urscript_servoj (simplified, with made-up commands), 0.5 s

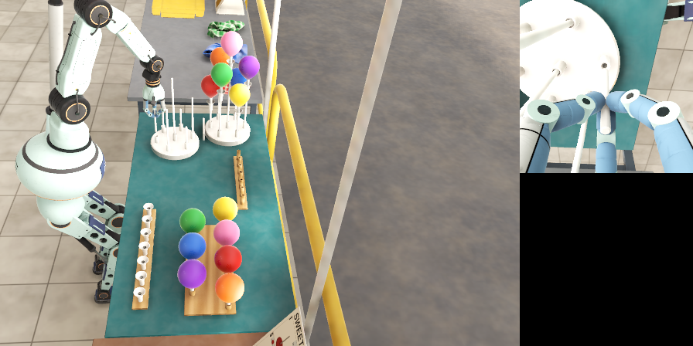R joints -24 7 132 -6 33 -115, 292 139 186, -1 0 -100, -81 59 1, 3, tips 0 -10 146, 8 4 146, -8 5 146. Torso joints 252. Base. Camera 143 -1703 1435, 26 72 -65, 96 -27 8
servoj([-0.4195, 0.1180, 2.3094, -0.1045, 0.5768, -2.0041])
rq_move(250)
set_thumb([0.000, -0.010, 0.146])
set_index([0.008, 0.004, 0.146])
set_middle([-0.008, 0.005, 0.146])
set_torso([0.252])
set_base([0.000, 0.000, 0.0000])

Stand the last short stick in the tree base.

servoj([-0.4169, 0.1571, 2.3194, -0.1045, 0.5238, -2.0069])
rq_move(255)
set_thumb([0.000, -0.001, 0.141])
set_index([-0.005, -0.002, 0.138])
set_middle([0.004, -0.003, 0.138])
